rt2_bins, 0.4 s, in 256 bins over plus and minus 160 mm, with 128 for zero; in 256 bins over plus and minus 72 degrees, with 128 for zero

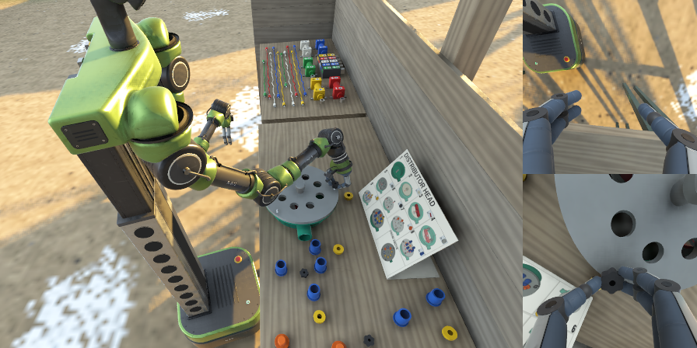R 643 -27 954, -2 7 -100, -51 85 7, 21, tips 0 -18 143, 12 20 146, -12 20 146. L 264 491 927, 0 0 -100, 22 98 0, 79, tips 0 49 145, 12 -47 147, -12 -48 147. Base. Camera 182 -748 1888, 13 68 -72, 96 -26 -7

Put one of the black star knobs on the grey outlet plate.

0 128 128 122 128 128 128 242 128 128 128 128 128 128 128 128 128 128 128 128 128 128 128 94 128 128 128 128 128 128 128 128 128 128 128 128
